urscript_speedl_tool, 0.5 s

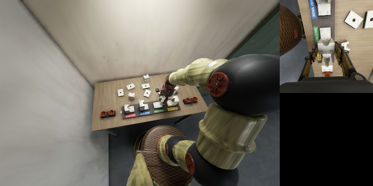R 208 744 360, 1 100 0, -16 0 99, 57. Camera 1723, 0 87 49, 100 0 0

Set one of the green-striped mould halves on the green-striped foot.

speedl(in_tool([0.008, -0.005, 0.058, 0.00, 0.00, -0.01]), a=5)
rq_move(159)
